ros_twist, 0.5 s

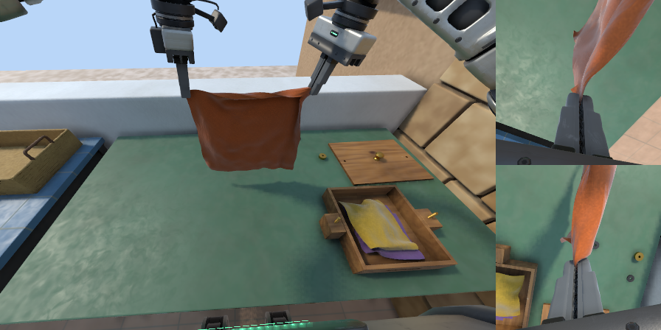R 512 -189 375, 6 21 -98, 90 40 14, 2. L 515 118 375, -4 13 -99, -97 -25 0, 2. Base. Head -4 48. Camera 119 -5 548, 67 -4 -74, -6 -100 0

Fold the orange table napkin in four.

right_twist: {linear: {x: -0.104, y: 0.001, z: -0.101}, angular: {x: -0.07, y: 0.04, z: 0.17}}
right_gripper: {position: 0.000}
left_twist: {linear: {x: -0.105, y: 0.000, z: -0.099}, angular: {x: 0.07, y: 0.03, z: -0.16}}
left_gripper: {position: 0.000}
cmd_vel: {linear: {x: 0.000, y: 0.000}, angular: {z: 0.000}}
head: {pan: 0.00, tilt: 0.00}
